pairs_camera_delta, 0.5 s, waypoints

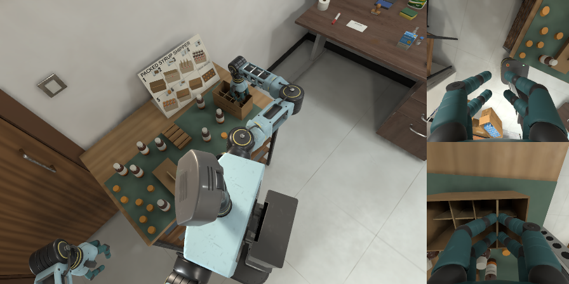R 140 -240 1261, 14 47 87, 75 52 -40, 0, tips 19 -8 130, 19 6 131, -19 5 131, -19 -8 130. L -373 387 779, 12 46 88, 36 -84 39, 20, tips 19 18 131, 19 -18 131, -19 -18 131, -19 18 131. Base. Camera 1148, -12 -46 -88

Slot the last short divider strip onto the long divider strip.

R: position x=+4 y=+19 z=+34 rotation rx=-0.3 ry=-0.6 rz=-1.1 grip=+1 thumb thumb_x=+0 thumb_y=+11 thumb_z=-5 index index_x=+0 index_y=-16 index_z=-9 middle middle_x=+0 middle_y=-19 middle_z=-10 ring ring_x=+0 ring_y=+17 ring_z=-9 | L: position x=+0 y=+1 z=+0 grip=+1 thumb thumb_x=+0 thumb_y=+0 thumb_z=+0 index index_x=+0 index_y=-1 index_z=+0 middle middle_x=+0 middle_y=-1 middle_z=+0 ring ring_x=+0 ring_y=+1 ring_z=+0 | base forward=+0 left=+0 turn_left=+0.0
